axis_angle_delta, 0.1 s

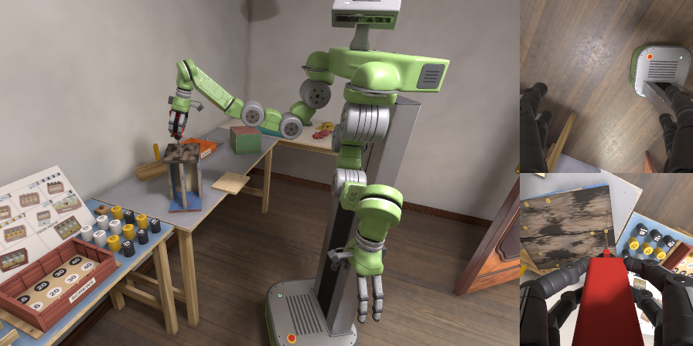R 657 -274 1229, 24 -3 -97, 13 99 1, 35, tips 19 -24 145, 18 26 146, -18 25 146, -18 -25 146. L 173 474 1066, 0 0 -100, 0 -100 0, 126, tips 18 74 147, 18 -74 147, -18 -74 147, -18 74 147. Base. Camera 509 874 1620, -17 -87 -47, -98 17 5

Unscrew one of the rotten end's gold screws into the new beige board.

right position: 0.0 0.2 0.0; rotation: 0.28 0.10 0.96 0.3; gripper: 2.0; thumb: -0.1 3.8 -2.1; index: 0.2 -5.3 -3.7; middle: 0.2 -5.2 -3.4; ring: 0.2 5.2 -3.4
left position: 0.0 0.0 0.0; rotation: 0.90 0.43 0.07 0.1
base: 0.0 0.0 0.0
